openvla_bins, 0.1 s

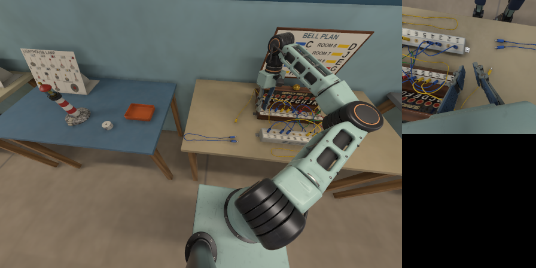R 321 -142 704, 7 71 70, -95 25 -16, 26. Base. Camera 687, 0 -55 -84

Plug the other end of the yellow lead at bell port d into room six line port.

125 127 128 131 140 147 49 128 128 128
